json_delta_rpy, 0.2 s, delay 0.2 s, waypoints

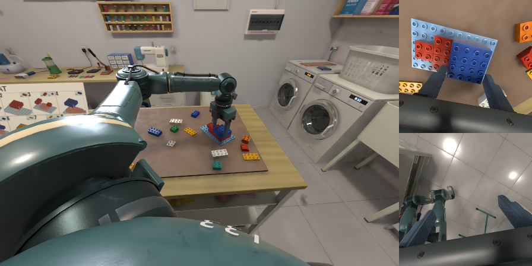R 302 -413 229, 0 0 -100, 0 -100 0, 110. L 490 328 67, -1 0 -100, -16 -99 0, 65. Base. Head 45 41. Camera 89 60 457, 53 53 -66, 71 -71 0

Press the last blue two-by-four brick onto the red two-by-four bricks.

{"right": {"position": {"x": -0.2, "y": 0.0, "z": 0.0}}, "left": {"position": {"x": -41.4, "y": 51.9, "z": 19.2}, "rotation": {"roll": 0.1, "pitch": -0.1, "yaw": 7.1}, "grip": 0.56}, "base": {"forward": 0.1, "left": 0.0, "turn_left": 0.0}, "head": {"pan": -0.2, "tilt": 0.0}}
